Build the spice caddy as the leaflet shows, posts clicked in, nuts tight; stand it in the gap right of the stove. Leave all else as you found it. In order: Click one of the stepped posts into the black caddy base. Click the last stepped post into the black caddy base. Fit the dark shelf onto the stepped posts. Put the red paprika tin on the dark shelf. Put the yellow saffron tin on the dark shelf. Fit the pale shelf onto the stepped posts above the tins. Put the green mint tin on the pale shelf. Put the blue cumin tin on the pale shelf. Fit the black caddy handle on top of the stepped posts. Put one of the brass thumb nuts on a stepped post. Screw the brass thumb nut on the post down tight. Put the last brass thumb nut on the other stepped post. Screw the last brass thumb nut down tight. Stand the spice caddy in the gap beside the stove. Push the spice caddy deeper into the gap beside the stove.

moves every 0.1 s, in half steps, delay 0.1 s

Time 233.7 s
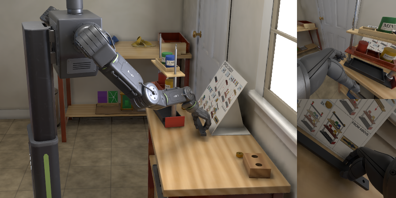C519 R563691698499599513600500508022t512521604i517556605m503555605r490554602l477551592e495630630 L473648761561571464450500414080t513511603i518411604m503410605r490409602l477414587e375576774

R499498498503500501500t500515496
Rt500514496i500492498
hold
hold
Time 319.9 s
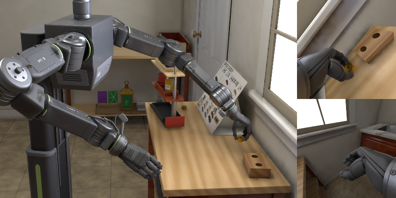C519 R504647520554571545564500423024t513521604i518558606m503558605r489558603l477560591e412574489 L597676639500600504401499514024t513479605i518442606m504444605r490448602l477446591e523599686

L484406510516524503500t501493498
L478392516518528504500t501492498i499506498m500502500e502428544
L469378526518528504500t501491498i499507498e495420554
L463374534518526504500t501488497i499508498m500503499e490420556
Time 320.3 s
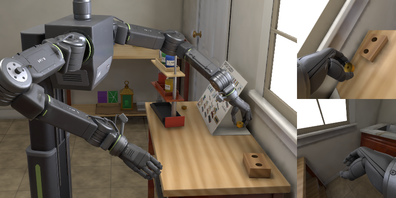C519 R504647520554571545564500423024t513521604i518558606m503558605r489558603l477560591e412574489 L594660641500599513404496527023t512479604i518442606m503444605r490448602l477446591e524589693

L460382537514518504500t502485496i499510498m500504499
L460398537510512503500
L466424531t501484496i500512497m501504499r500501500l500501500
L476446523503504501500t501486497i500511497
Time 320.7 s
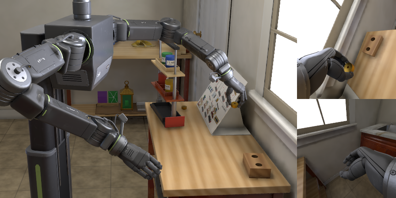C519 R504647520554571545564500423024t513521604i518558606m503558605r489558603l477560591e412574489 L588641647500598521407493537022t513478604i517442606m503444605r490448602l477446591e521577703

L486470513t501488498i500509498
Lt501490498i499508498m500503499r500501500
L497494503t501492498i499507498m500502499
Lt501494499i500506499
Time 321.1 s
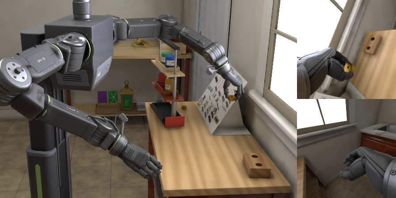C519 R504647520554571545564500423024t513521604i518558606m503558605r489558603l477560591e412574489 L586636649500598521408492538023t512479605i518442606m504444605r490449602l477447591e519574707

Lt501495499i500505499m500501500
Lt500496499i500504499
R498494501 L496494501t500496499
R498484501e502484499 L496484501t500497499e501482497
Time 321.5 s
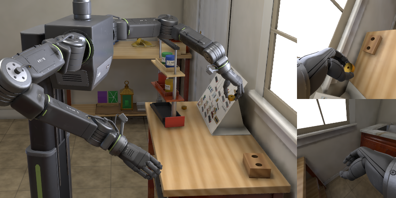C519 R504647520554571545564500423024t513521604i518558606m503558605r489558603l477560591e412574489 L586636649500598521408492538024t512480605i518442606m504444606r490450602l477447591e519574707

R498466501e504466499 L498466501t501496499e501464497
R498448501e504448499 L498448501t501492498i500505499e503446497
R496434501e498440501 L498434501t501488498i500506499m500502499e501438497
R496428501e496436501 L498428501t501486497i499508498m500503499e502436499
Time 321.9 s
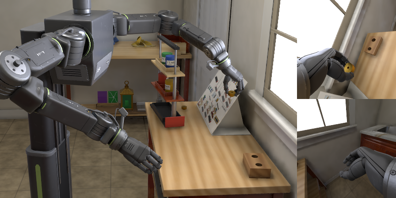C519 R504641520554571545564500423024t513521604i518558606m503558605r489558603l477560591e412570489 L586630649500598521408492538024t513480604i518442606m504444606r490450602l477447591e519569707

R499430503e496438501 L497430503i499509498e500438500
R499436503e502442499 L497436503t501489498i499508498e501440497
R499442503e504444499 L499440503t501492498i500507498e501442497
R498452501e508446497 L498450501t501494499i500506499m500502499e503446497
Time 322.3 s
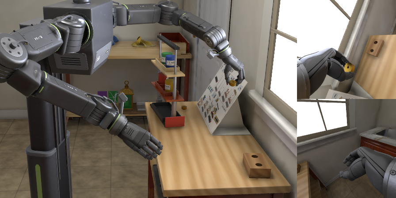C519 R504630520554571545564500423024t513521604i518558606m503558605r489558603l477560591e411559489 L586619649500598521408492538023t513479605i517442606m503444605r490450602l477447591e519559707

R498466501e511458496 L498466501t501495499i500505499m500501499e502460495
L498482501t500495499
Lt500496499i500504499
Lt500495499i500505499m500501500
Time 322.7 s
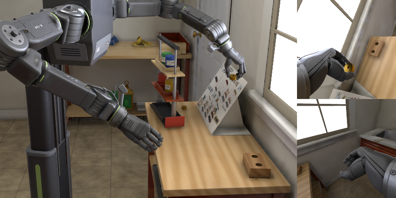C519 R504625520554571545564500423024t513521604i518558606m503558605r489558603l477560591e412552489 L586614649500598521408492538024t513480605i518442606m503444605r490450602l477447591e519551707

Lt501492499i499506499
Lt501489497i499507498m500502499
Li499508498
Lt501491498i500507498 B500501501
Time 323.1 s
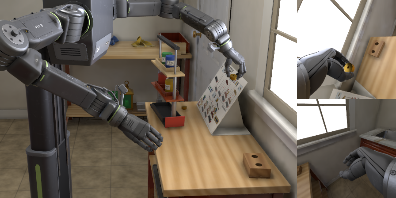C519 R504625520554571545564500423024t513521604i518558606m503558605r489558603l477560591e412551489 L586614649500598521408492538023t513479605i517442606m503444605r490450602l477447591e519551707

Lt501490498i500508498 B499505510
Lt501486496i500510497m500503499 B497512527
Lt501484495i499511497m500504499 B495519544
Lt501484496 B494524555
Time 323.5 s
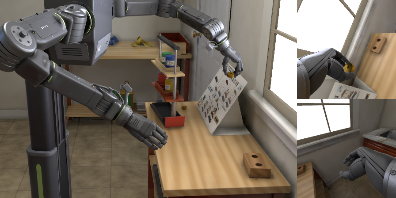C519 R509626526552571548568500427024t513521604i518558606m503558605r489558603l477560591e416551491 L584614660499598522406492533023t512479604i518442605m503444605r490450602l477447591e515551713

B494526559
Lt502485496 B494525556
Lt502486496i500510497 B495520546
Lt502488497i500509498m501503499 B497513531
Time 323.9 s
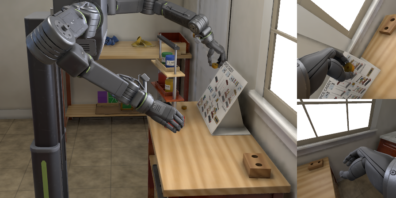C519 R522625555543571556580499440024t513521604i518558606m503558605r489558603l477560591e437551502 L573614700495598520402492516022t512478604i517442605m503444605r490450602l477447591e497551737

Lt501489497
hold
Lt501489498
hold
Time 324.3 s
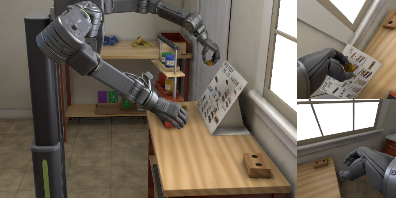C519 R524625559541571558582500442024t513521604i518558606m503558605r489558603l477560591e443551506 L570614706495598521401492513023t512479604i518442605m504444605r490450602l477447591e490551744

Lt501488497
Lm500502500
Lt501490498i500508499
Lt501491498i500507498
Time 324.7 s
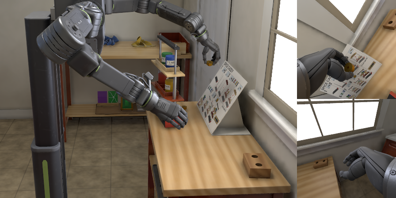C519 R524625560541571558582500442024t513521604i518558606m503558605r489558603l477560591e443551506 L570614706495598521401492513023t512479604i518442606m504444605r490450602l477447591e490551744

Lt501492498
Lt501494499i499506499
Lt501495499i499505499m500501499
Lt501494499i499506499
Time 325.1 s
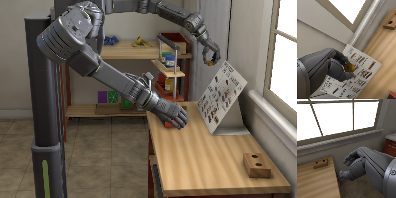C519 R524625559541571558582500442024t513521604i518558606m503558605r489558603l477560591e443551506 L570614706495598521401492513023t513479605i518442606m504444605r490450602l477447591e490551744

Lt500494499i500505499m500501500
L495492504
L482472508t500493499i500506499
L470450517498498501500
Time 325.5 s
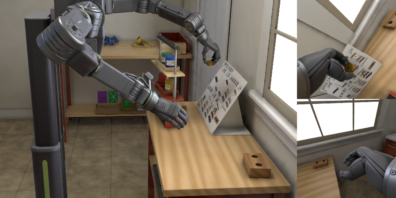C519 R524625559541571558582500442024t513521604i518558606m503558605r489558603l477560591e443551506 L570613706495598521401492513024t512480605i518442606m504444606r490450602l477447591e490551744

L458430525497494503500t501495499i500505499
L453422529495492504500t501496499i500504499
L452426527493490504500m500501499
L455434522493490504500t501496499i499503499
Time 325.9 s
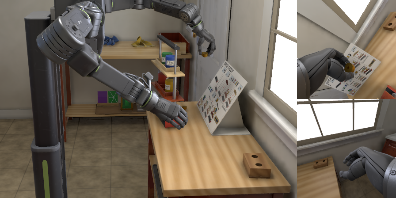C519 R524625559541571558582500442024t513521604i518558606m503558605r489558603l477560591e443551506 L563603710493598519401491510024t512480605i518442606m504444606r490450602l477447591e484548749

L456444519491488503500t500497499
L457448517492486503500t501494499i499504499
L455454517492484501500t501489498i500507499m500501500
L451458517491484499500t501484496i500509497m500503499
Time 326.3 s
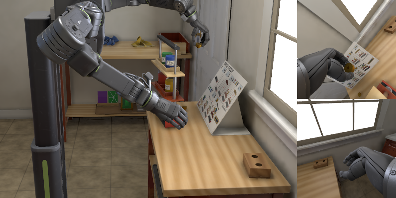C519 R524625559541571558582500442024t513521604i518558606m503558605r489558603l477560591e443551506 L556593713491599514401490503024t513480604i517442606m504444605r490450602l477447591e478545753

L446460516490482497500t501482495i500511497m500504499e455486522
L444466517492482494500t501485496i499510497
L444470517492480494500t502487497m500503499
L443474518492482494500t502488497i499509498
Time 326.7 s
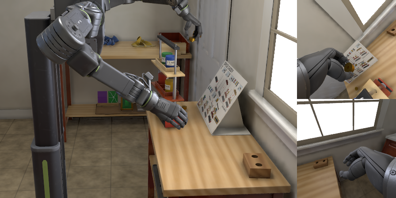C519 R524625559541571558582500442024t513521604i518558606m503558605r489558603l477560591e443551506 L548587715492599508401492493022t512478604i518442605m503444605r490450602l477447591e470543757

L443480518491482492500t502489497i500508498
L441486518493482492500
L441494518495484491500t501490498
L445502519495486491500t501491498
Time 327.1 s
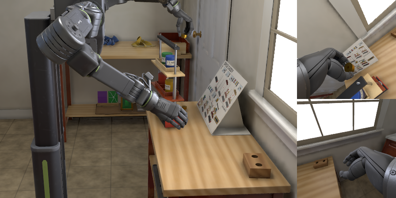C519 R524625559541571558582500442024t513521604i518558606m503558605r489558603l477560591e443552506 L539584718496600502401497483023t513478604i518442606m503444605r490450602l477447591e460544761

L455514516496490493500t501490498
L466522512497492497500
L479518507
hold
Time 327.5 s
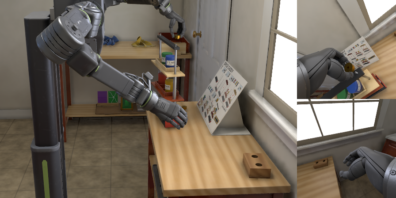C519 R524625560541571558582500442024t513521604i518558606m503558605r489558603l477560591e443552506 L532587720500600500403500477023t513479604i518442605m503444605r490450602l477447591e451547763

hold
hold
hold
hold
L497500499499500498500
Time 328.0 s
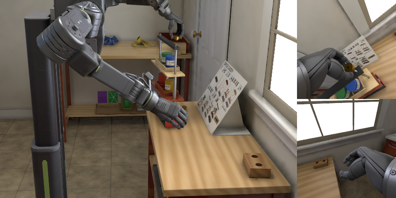C519 R524625559541571558582500442024t513521604i518558606m503558605r489558603l477560591e443552506 L531587721499600500403499477023t513479604i518442605m503444605r490450602l477447591e450547764

L496514501496500499500
L496526501491500499500
L495532504
L496528501494500500500
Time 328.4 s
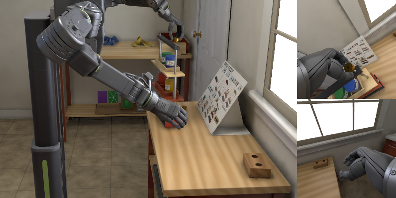C519 R524625559541571558582500442024t513521604i518558606m503558605r489558603l477560591e443552506 L531590721500600497403499477023t513479604i518442605m503444605r490450602l477447591e449548764

L498518501
L500508500
L498502501
L496500501
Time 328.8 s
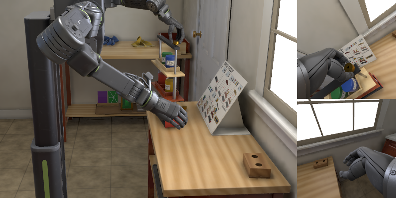C519 R524625560541571558582500442024t513521604i518558606m503558605r489558603l477560591e443552506 L531593721500600495403498477023t513479605i518442605m503444605r490450602l477447591e448549764

hold
L494500500
hold
L495498498
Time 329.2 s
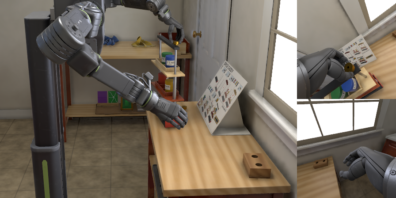C519 R524625560541571558582500442024t513521604i518558606m503558605r489558603l477560591e443552506 L531593721500600495403499477023t513479604i518442605m503444605r490450602l477447591e448549764

L496498495
L499498496
L499500498
L500500500
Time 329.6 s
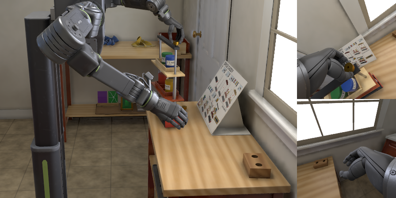C519 R524625560541571558582500442024t513521604i518558606m503558605r489558603l477560591e443552506 L531593721500600495403498477023t512479604i518442605m503444605r490450602l477447591e448549764

L498502501
L496504501
L496506501
L496506499
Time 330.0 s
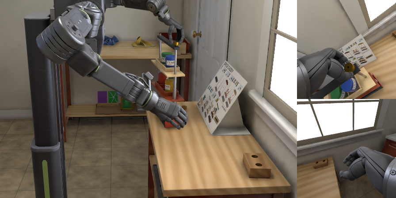C519 R524625560541571558582500442024t513521604i518558606m503558605r489558603l477560591e443552506 L531594721500600495403498477023t512479604i518442605m503444605r490450602l477447591e448549764

L496504499
hold
hold
L497502499504492499500t500495499i500504499m500501500
L497502497510482499500t500501500i500501500m500501500
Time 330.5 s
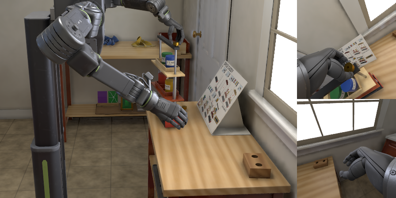C519 R524625559541571558582500442024t513521604i518558606m503558605r489558603l477560591e443552506 L531595721500600495403499477023t512478604i518442605m503444605r490450602l477447591e448549764

L497502497508466499500i500499500m500499500r500499500l500499500
L499502496506454500500t500502500i500498500m500498500r500498500l500498500e549486488
L498502494503446501500t501502500i500498500m500498500r500497500l500497500e554458486
L499500496500444500500t501503500i500497500m500497500r500496500l500496500e561418475
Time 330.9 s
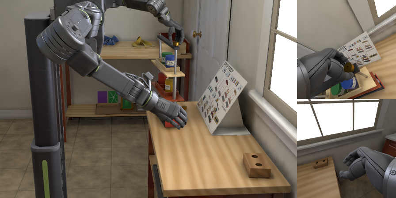C519 R524625560541571558582500442024t513521604i518558606m503558605r489558603l477560591e443552506 L531595721501600499408500462026t512480605i518440606m503442605r490449602l477446591e452548763

L497498499500440500500t501506500i500495500m500494500r500490500l500489500e562388466
L498496505502436499500t500504500i500497500m500494500r500489500e564372453
L496496508503448501500l500493500e552398455
Lm500499500l500497500
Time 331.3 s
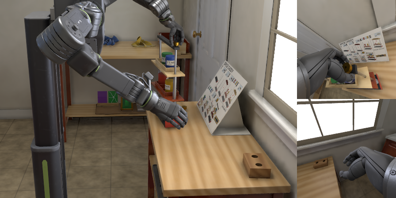C519 R524625560541571558582500442024t513521604i518558606m503558605r489558603l477560591e443552506 L531595719501600499425500434036t513485605i518436606m503436605r490440602l477437591e463533759

L496496506m500501500
L495498504502496499500
hold
hold
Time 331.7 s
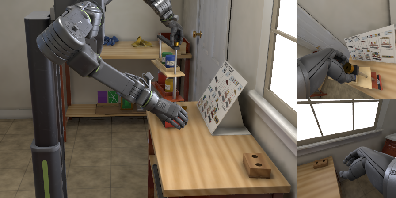C519 R524625559541571558582500442024t513521604i518558606m503558605r489558603l477560591e443552506 L531595720500600500435500424037t513486605i518436606m503436605r490436602l477434591e466526755

hold
Lt500495500i499505500m500505500r500505500l500505500
Li499506500l500506500
Lt500495500i500506500m500505500r500505500l500506500
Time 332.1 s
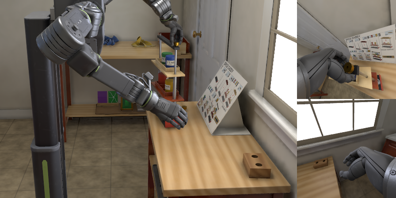C519 R524625559541571558582500442024t513521604i518558606m503558605r489558603l477560591e443552506 L531595720501600501435501424033t513484605i518438606m503438605r490438602l477436591e466526755

Lt500495500i500505500m500505500r500505500l500505500
Lt500496500i500501500
Lt500494499i500505499m500501500r500505500l500505500
Lt501486496i500510497m500502498r500504500
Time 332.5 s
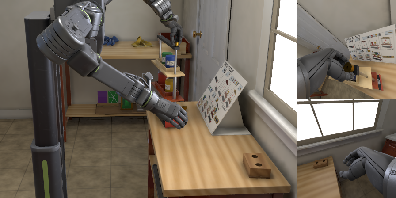C519 R524625559541571558582500442024t513521604i518558606m503558605r489558603l477560591e443552506 L531595721501600501435501424025t513480605i518441606m503443606r490444602l477442592e466526755

Lt502481494i500512497m500504498
L498500501500504500500i499512497
L498500501500514500500t502481494i499514496m501506498r500502500l500502500
L498500501500526500500
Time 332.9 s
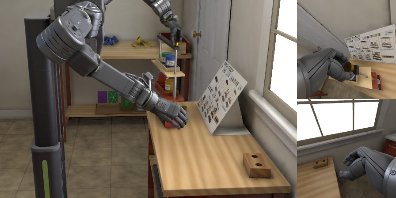C519 R524625559541571558582500442024t513521604i518558606m503558605r489558603l477560591e443552506 L531595720501600501434501425022t513478604i518442606m503443605r490447602l477446592e466526755

L498500501500532500500t502483495i499513496m501505499
L498498501500532500500t502485496i499512497m500504499
Lt501486496
Lt501487496i500511497
